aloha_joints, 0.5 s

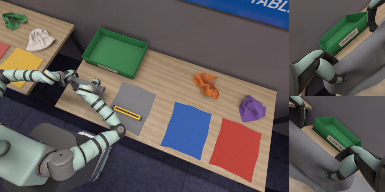R joints 54 38 -43 111 66 -106 100, 518 -86 123, 0 14 -99, 100 0 0, 33, tips 12 9 105, 17 55 105, 4 55 105. L joints 67 46 -60 111 68 -94 107, 517 75 122, -1 -14 -99, -100 1 0, 32, tips 13 -12 105, 17 -56 106, 3 -57 105. Torso joints 244. Base. Camera 242 -551 1122, 32 13 -94, 37 -93 0
[1.165, 0.799, -1.055, 1.943, 1.185, -1.634, 1.873, 0.39, 0.013, -0.012, 0.105, 0.017, -0.056, 0.106, 0.003, -0.057, 0.105, 0.944, 0.662, -0.758, 1.945, 1.155, -1.858, 1.749, 0.41, 0.012, 0.009, 0.105, 0.017, 0.055, 0.105, 0.004, 0.055, 0.105, 0.244, 0.000, 0.000, 0.000]

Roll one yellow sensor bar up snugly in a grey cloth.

[1.237, 0.721, -1.021, 1.655, 1.201, -1.506, 1.644, 0.21, 0.014, -0.034, 0.100, 0.017, -0.041, 0.101, 0.003, -0.049, 0.103, 1.051, 0.603, -0.731, 1.663, 1.134, -1.705, 1.540, 0.22, 0.014, 0.033, 0.100, 0.017, 0.041, 0.101, 0.004, 0.047, 0.103, 0.244, 0.000, 0.000, 0.000]
